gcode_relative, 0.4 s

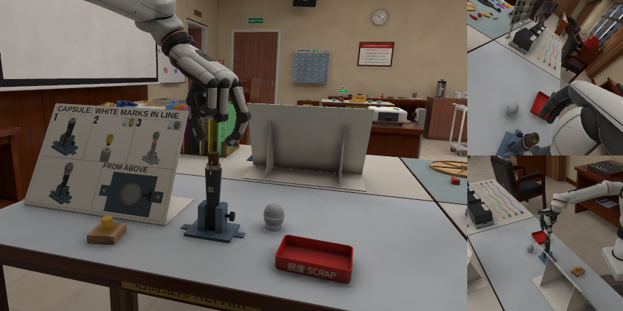R 619 0 233, 3 0 -100, 21 -98 0, 57, tips 21 27 177, 34 105 179, 9 106 178, -14 57 93, -31 56 84. Camera 40 -477 364, 78 58 -23, 60 -80 3

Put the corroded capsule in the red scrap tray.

G91 G1 X-1.9 Y2.2 Z-0.2 A-0.7 B0.0 C-1.7 S57.6
